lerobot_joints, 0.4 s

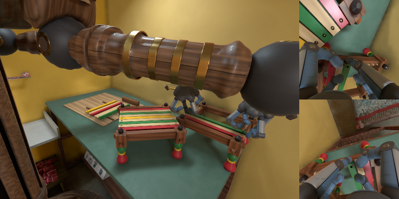R joints 89 87 -95 88 86 -84 -106, 548 -740 152, 1 -1 -100, -27 96 -1, 15, tips 0 0 179, 34 0 132, 0 34 132, -34 0 132. L joints -29 87 -97 56 75 -78 -46, 612 -439 155, 28 -6 -96, 66 73 15, 15, tips 0 0 179, 34 0 132, 0 -34 132, -34 0 132. Torso joints 309. Base. Camera -152 -632 517, 81 47 -37, 51 -86 3
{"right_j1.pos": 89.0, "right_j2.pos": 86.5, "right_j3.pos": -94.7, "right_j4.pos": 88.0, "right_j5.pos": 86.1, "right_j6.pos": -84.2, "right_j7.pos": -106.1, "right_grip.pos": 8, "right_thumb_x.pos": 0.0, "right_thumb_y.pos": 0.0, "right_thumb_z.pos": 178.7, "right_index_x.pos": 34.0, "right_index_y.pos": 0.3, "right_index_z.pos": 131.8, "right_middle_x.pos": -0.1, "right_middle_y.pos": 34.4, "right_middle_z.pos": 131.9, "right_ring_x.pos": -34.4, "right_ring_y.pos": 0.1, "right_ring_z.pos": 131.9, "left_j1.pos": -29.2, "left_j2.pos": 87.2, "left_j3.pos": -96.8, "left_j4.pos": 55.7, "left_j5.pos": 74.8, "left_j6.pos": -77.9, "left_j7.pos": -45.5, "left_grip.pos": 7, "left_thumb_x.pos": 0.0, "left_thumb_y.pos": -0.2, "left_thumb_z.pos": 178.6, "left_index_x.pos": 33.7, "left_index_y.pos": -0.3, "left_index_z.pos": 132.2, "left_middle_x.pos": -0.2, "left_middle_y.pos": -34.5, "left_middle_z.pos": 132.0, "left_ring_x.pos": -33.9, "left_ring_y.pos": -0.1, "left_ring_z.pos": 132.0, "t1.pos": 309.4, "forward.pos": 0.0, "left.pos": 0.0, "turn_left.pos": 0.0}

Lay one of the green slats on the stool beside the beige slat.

{"right_j1.pos": 89.0, "right_j2.pos": 86.1, "right_j3.pos": -94.7, "right_j4.pos": 87.1, "right_j5.pos": 86.1, "right_j6.pos": -84.0, "right_j7.pos": -107.1, "right_grip.pos": 2, "right_thumb_x.pos": 0.0, "right_thumb_y.pos": 10.7, "right_thumb_z.pos": 171.9, "right_index_x.pos": 34.1, "right_index_y.pos": 0.3, "right_index_z.pos": 131.8, "right_middle_x.pos": -0.1, "right_middle_y.pos": 34.2, "right_middle_z.pos": 131.8, "right_ring_x.pos": -34.5, "right_ring_y.pos": 0.1, "right_ring_z.pos": 131.8, "left_j1.pos": -28.3, "left_j2.pos": 86.9, "left_j3.pos": -96.8, "left_j4.pos": 57.0, "left_j5.pos": 74.4, "left_j6.pos": -77.5, "left_j7.pos": -45.1, "left_grip.pos": 3, "left_thumb_x.pos": 0.0, "left_thumb_y.pos": -9.2, "left_thumb_z.pos": 172.6, "left_index_x.pos": 34.0, "left_index_y.pos": -0.4, "left_index_z.pos": 132.7, "left_middle_x.pos": -0.1, "left_middle_y.pos": -34.7, "left_middle_z.pos": 131.8, "left_ring_x.pos": -34.0, "left_ring_y.pos": -0.2, "left_ring_z.pos": 131.9, "t1.pos": 309.4, "forward.pos": -0.1, "left.pos": 0.2, "turn_left.pos": 0.0}
